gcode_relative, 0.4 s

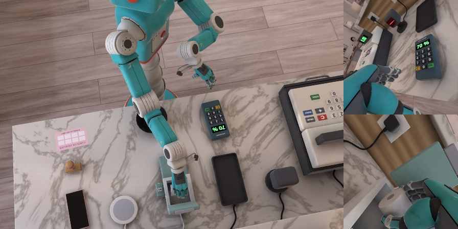R 462 -399 109, 17 -17 -97, 69 -68 24, 33, tips 10 9 82, 13 53 83, 2 52 83, -8 51 81, -18 50 72. L 299 -29 146, 0 0 -100, -100 0 0, 63, tips 10 8 81, 14 -69 82, 3 -70 83, -8 -70 80, -19 -69 68. Camera 523 -568 1341, -19 29 -94, 82 57 0

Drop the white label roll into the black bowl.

T1 G91 G1 X-37.5 Y25.9 Z29.9 A-0.1 B0.0 C12.4 S18.2
T1 M100 (little) 0.3 3.3 -0.1
